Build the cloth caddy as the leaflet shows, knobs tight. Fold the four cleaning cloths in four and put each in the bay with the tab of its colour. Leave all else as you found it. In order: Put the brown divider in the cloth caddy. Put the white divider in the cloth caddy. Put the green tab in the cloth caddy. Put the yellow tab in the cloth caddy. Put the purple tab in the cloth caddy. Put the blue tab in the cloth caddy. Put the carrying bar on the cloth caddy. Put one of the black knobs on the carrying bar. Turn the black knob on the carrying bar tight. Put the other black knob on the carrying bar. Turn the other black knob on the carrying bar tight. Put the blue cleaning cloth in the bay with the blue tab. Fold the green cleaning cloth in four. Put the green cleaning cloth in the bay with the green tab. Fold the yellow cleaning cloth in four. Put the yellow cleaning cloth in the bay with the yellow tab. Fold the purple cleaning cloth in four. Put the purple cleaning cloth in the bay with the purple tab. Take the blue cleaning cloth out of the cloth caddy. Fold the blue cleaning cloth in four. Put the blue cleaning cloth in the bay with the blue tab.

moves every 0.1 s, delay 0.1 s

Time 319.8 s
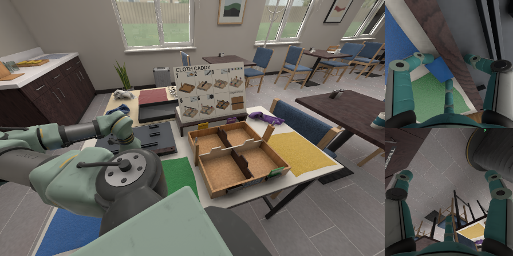C540 R622576181500600500447500585142t500418647i571541647m429541647e581501125 L435631343499600505472495596067t500541644i536479644m464479645e387557292 E558540

L499498499502500501500t500506503i499498503m501498503
L499499500502500501500t500507501i501498501m499498501
L499498500502500501500i501498501m498498501
Lt500502500i502499500m498499500
Lt500499500i503500499m497499499
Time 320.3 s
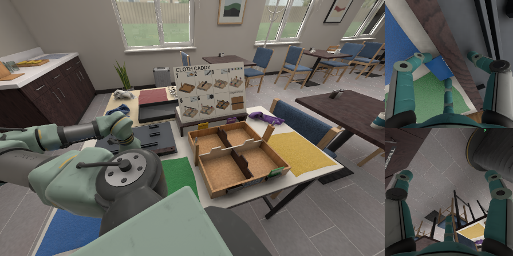C540 R621576181500600500447500585142t500418647i571541647m429541647e581501125 L435631343498600508472492596077t500550647i538475648m462476648e387557291 E558540

L500499499i503501499m497500499
hold
hold
Li501500499
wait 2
L499498500
L499496500
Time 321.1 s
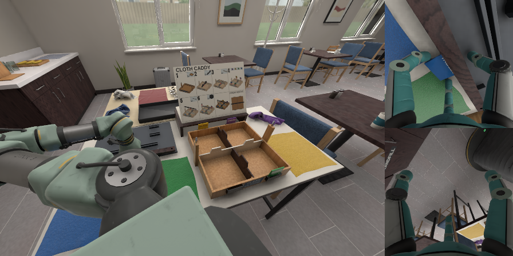C540 R622576181500600500447500585142t500418647i571541647m429541647e581501125 L435631343497600508472491596080t500549647i541476646m459476647e387557291 E558540

L499494501501500500500
L499492501
L499490501502500500500
L499489502
L498490503502500500500
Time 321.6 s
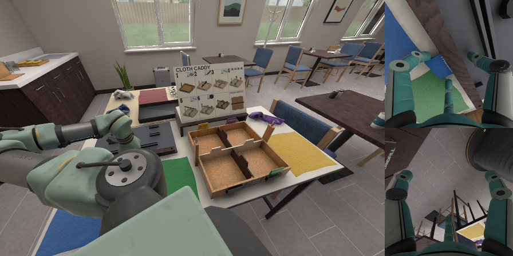C540 R622576181500600500447500585142t500418647i571541647m429541647e581501125 L435628344497599510472490596080t500549647i542476646m459476647e387555290 E558540

L497492506
L497495508
L496498509
L497499510
L497499509
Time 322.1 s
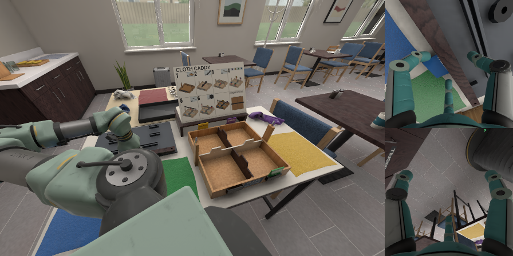C540 R621576181500600500447500585142t500418647i571541647m429541647e581501125 L434627346497599511472489595080t500549647i542476646m459476647e387554291 E558540

L497499508
L497499507
L498499505
L498499505
hold
